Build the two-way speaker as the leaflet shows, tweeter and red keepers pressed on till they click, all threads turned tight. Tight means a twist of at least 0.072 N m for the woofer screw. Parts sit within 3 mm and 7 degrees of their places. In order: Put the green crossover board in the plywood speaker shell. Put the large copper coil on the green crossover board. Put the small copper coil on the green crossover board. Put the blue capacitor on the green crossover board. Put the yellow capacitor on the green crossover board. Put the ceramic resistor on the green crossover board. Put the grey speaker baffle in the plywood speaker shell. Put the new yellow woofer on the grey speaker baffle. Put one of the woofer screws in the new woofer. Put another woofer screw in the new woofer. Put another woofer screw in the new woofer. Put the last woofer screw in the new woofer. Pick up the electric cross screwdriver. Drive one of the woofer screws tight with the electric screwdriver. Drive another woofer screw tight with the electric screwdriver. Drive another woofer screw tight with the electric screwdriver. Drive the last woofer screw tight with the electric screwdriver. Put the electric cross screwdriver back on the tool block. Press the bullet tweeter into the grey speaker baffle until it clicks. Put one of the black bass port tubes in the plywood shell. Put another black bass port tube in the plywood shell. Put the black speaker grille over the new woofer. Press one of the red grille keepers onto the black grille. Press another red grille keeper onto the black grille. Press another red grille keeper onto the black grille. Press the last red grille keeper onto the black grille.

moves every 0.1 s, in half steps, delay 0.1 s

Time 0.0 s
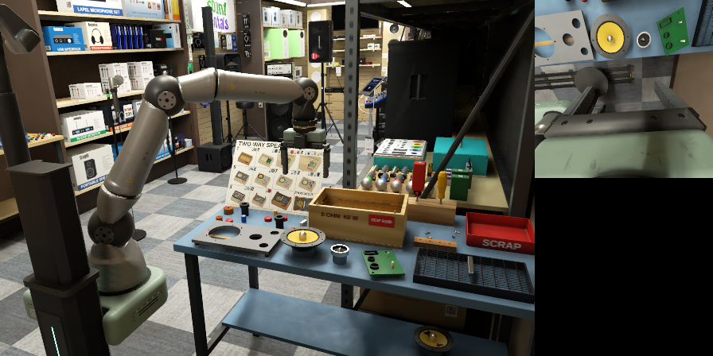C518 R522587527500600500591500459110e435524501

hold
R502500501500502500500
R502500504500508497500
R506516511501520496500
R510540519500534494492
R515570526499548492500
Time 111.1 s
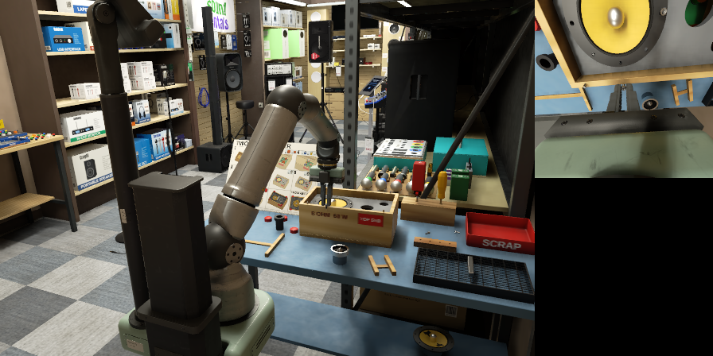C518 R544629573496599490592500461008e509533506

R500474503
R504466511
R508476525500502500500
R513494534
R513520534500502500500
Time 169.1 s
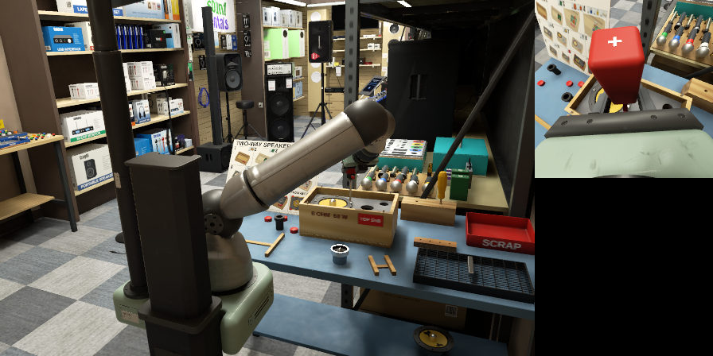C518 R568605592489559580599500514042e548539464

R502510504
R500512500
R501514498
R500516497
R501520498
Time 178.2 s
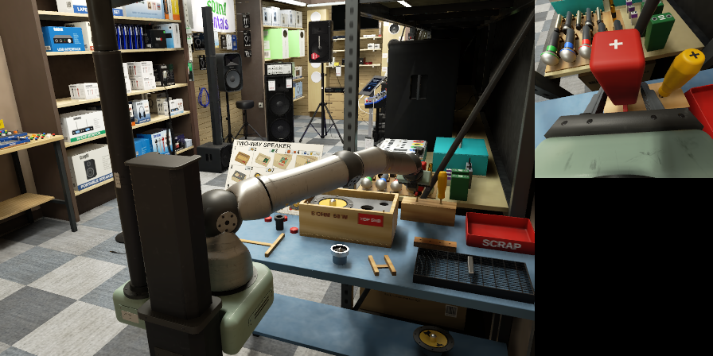C518 R637631614542560569585500448060e547579514

hold
hold
R495494493
R490486484
R483472470
R475464458
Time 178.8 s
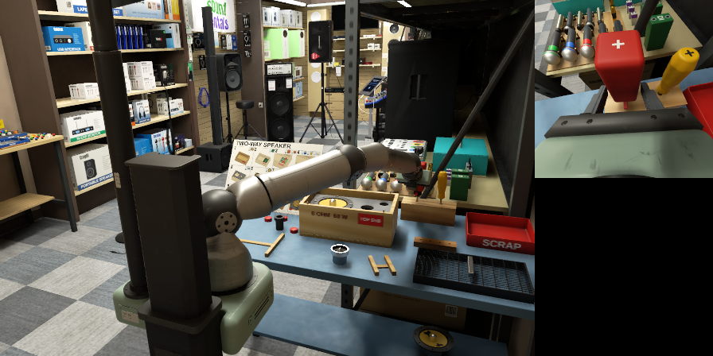C518 R636629612542559569585500448060e548574511

R469456453499500502500
R464456453496500502500
R452466451490500505500
R441478446485500511507
R429496439480500514500
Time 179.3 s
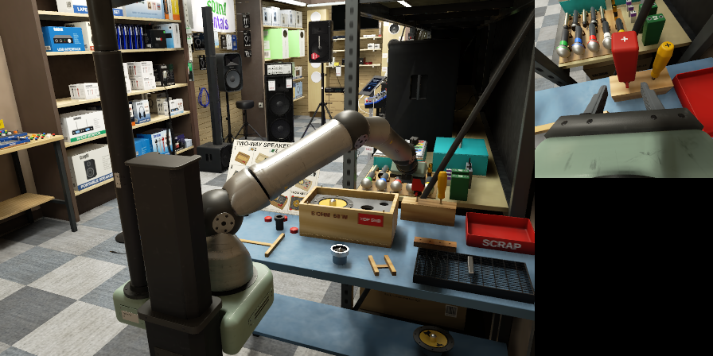C518 R625619598541564566585500448064e547550498

R420508434477500517506
R414512429476500516500
R414512429476502516500
R412514430474502518500
R412512430474500518500
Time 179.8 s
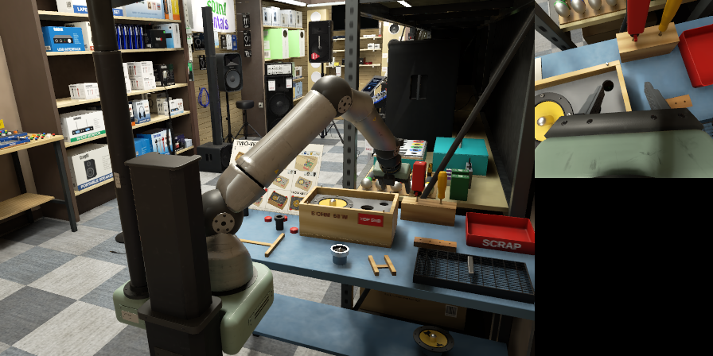C518 R603621579531581550584501446073e535528493

R412512430474500518500
R412512430474500518503
R414516432474500518500
R417522431476500516500e466470494
R417534434476500516500e473480498
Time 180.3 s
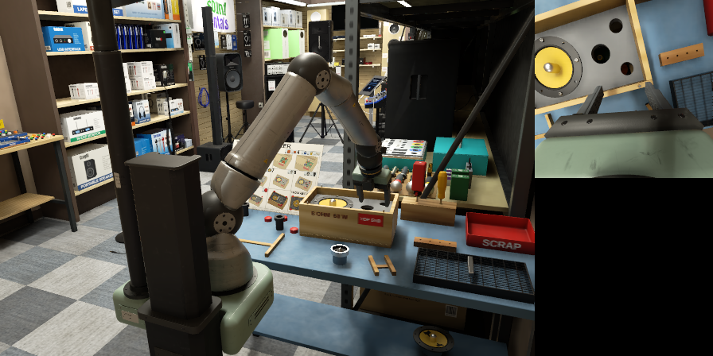C518 R580625560518594530584501446076e522515490

R420546437476502516500e479488506
R423552439477502515500
R426554439478500513500
R429552442478500513500
R435546447481500513500
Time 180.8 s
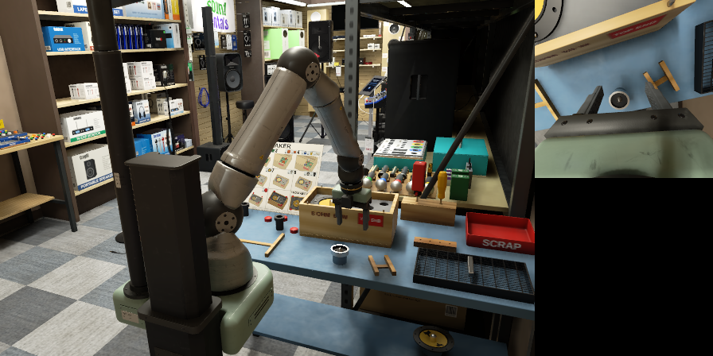C518 R558638542506599510583500444076e516511491

R452534461487500510500
R470522474490500505500
R485512487495500503500
hold
R500500500
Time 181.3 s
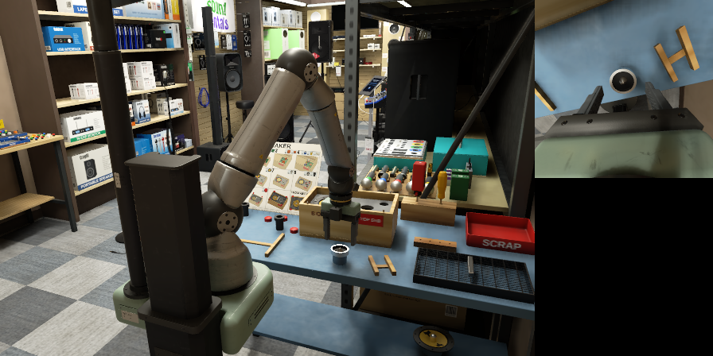C518 R549644534500600500583500444076e515512494

hold
hold
hold
R502510501
R500520503
R500532503
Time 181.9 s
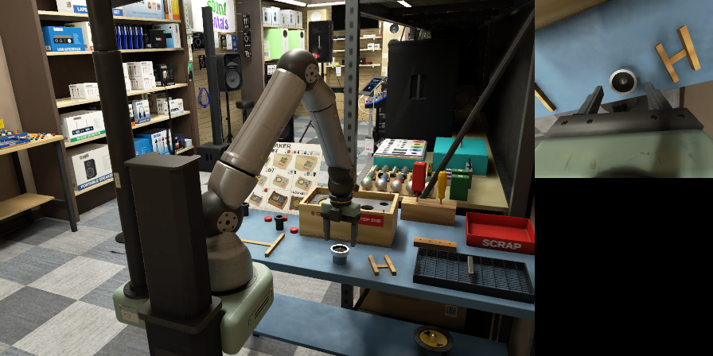C518 R549646534500600500583500444076e516512495

R500538503
R500532503
R500522500
hold
R500502500
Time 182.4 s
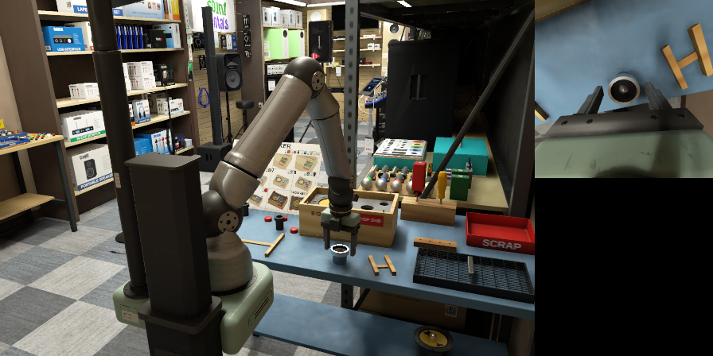C518 R549654535500600500583500444076e520517499

R500500500500502500460
R500500500500502500460
R500500500500500500460
R500500500498500499490
R500500500498500499490
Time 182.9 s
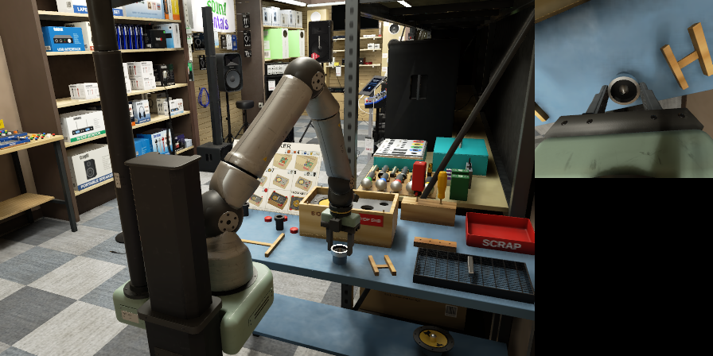C518 R549654535500600500583500444055e520517499

R500500500500500500490
hold
hold
hold
hold
R503484503
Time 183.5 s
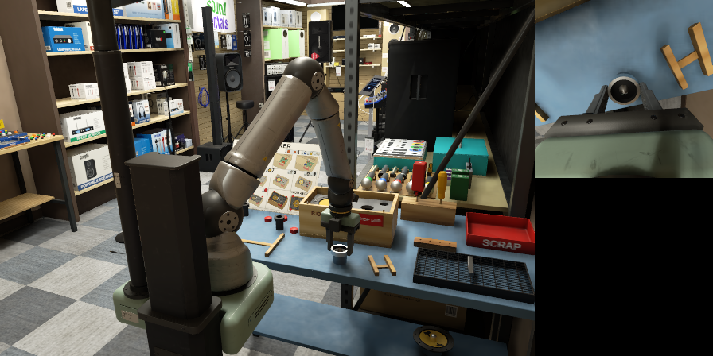C518 R549654535500600500583500444055e520517499

R508466509
R518442526
R526424541
R534414553
R539414559
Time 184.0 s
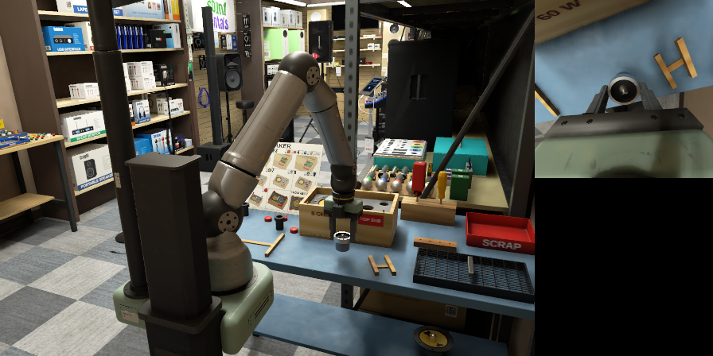C518 R553642540500600500583500444055e516513497

R542416565
R542422568
R550440574
R555462581e534540534
R558488586
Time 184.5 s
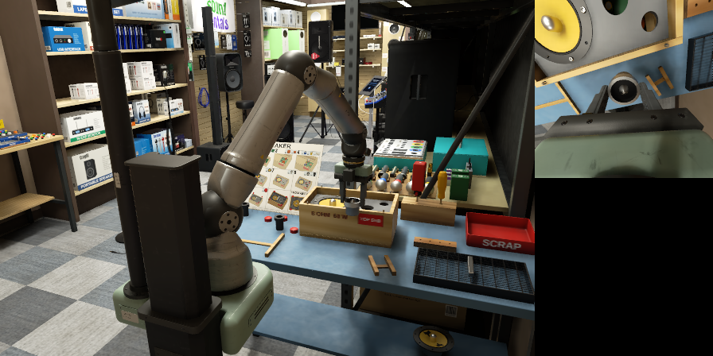C518 R564621558500600500583500444055e515514500

R561506589
R556524588
R548534576
R535532551
R522522529
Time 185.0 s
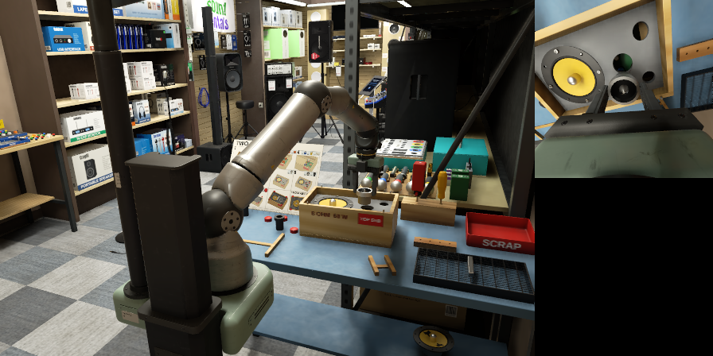C518 R579623581499600499583500444055e526534515

R510510513
hold
hold
hold
R500506500
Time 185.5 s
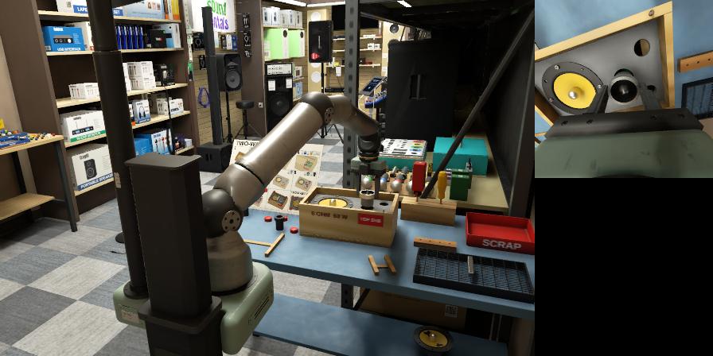C518 R582627585500600500583500444055e528540518

R500512500
R500516500
R500516500
R500512500
R500508500
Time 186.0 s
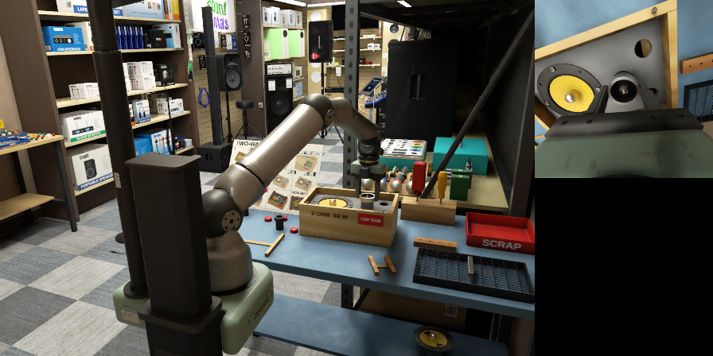C518 R582630585500600500583500444055e529541519

hold
hold
hold
R500506500
R500514500
R500526500
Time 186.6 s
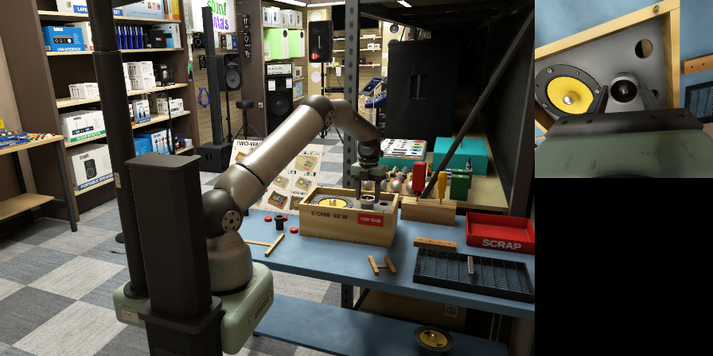C518 R582632585500600500583500444055e529542519

R500530500
R500530500
R500526500
R500526497
R498528499
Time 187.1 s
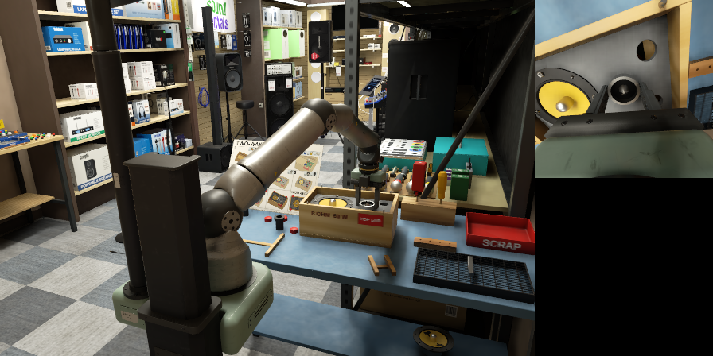C518 R582637585501600500583500444055e530544520

R500528497
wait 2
R500524497
R500520497
R500512497
R500502497
R500498497499498502500
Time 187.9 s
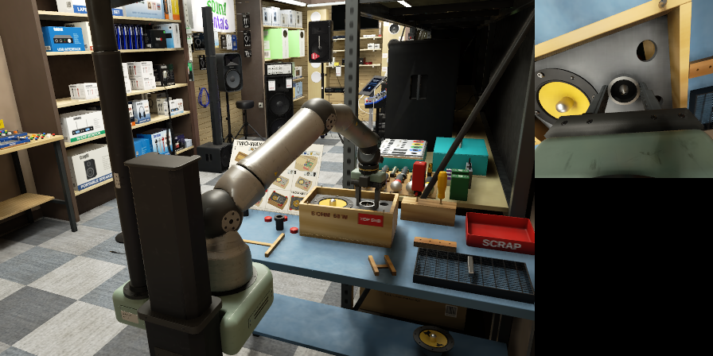C518 R582637586501600501583500444055e530544520

R500494497
hold
hold
R500494497499500502510
R500494497499500502508
hold
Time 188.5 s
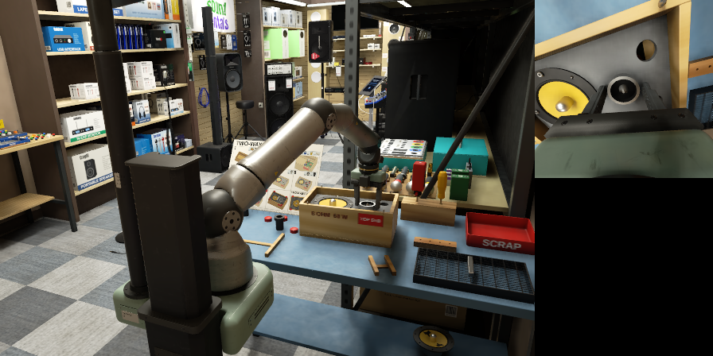C518 R582637585500600500583500444065e530544520

hold
hold
hold
R499486502
R495470503
R478458510500504500500
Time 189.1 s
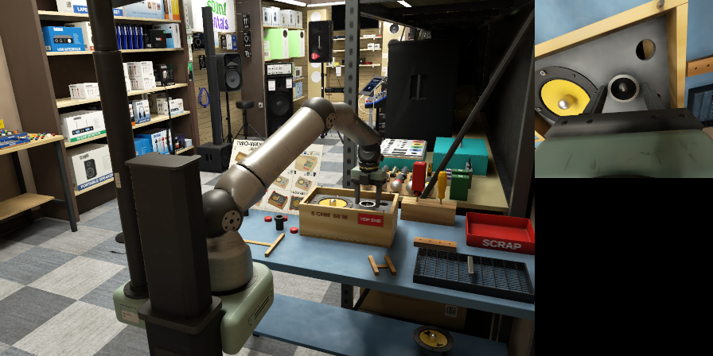C518 R582635585500600500583500444063e530543520

R457456519500508500500
R433466532500512500500
R412480541500514500497
R403490546500516500500
R401492545500518500500
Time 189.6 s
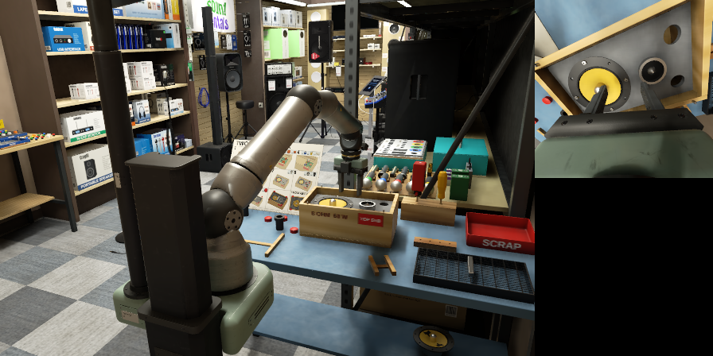C518 R565626593500600500577500436060e521535522

R403494546500518500500
R402496547500518500500e458488522
R400498546500518500500
R401500545499516502500
R400500546499516502500
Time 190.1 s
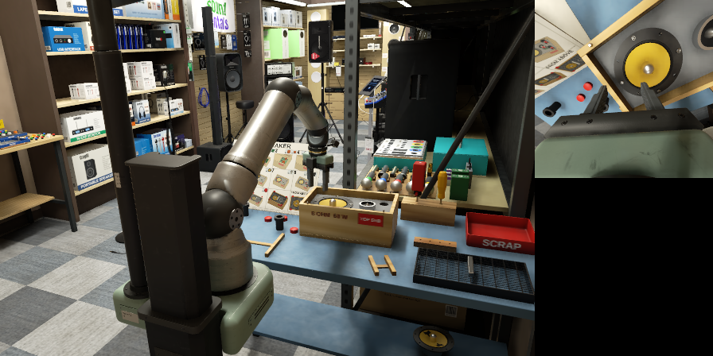C518 R538625605500600500565500424060e508530528

R403500546500518500500
R403506546500518500500
R403514546500516500500
R404524544500516500500
R407530544502516501500
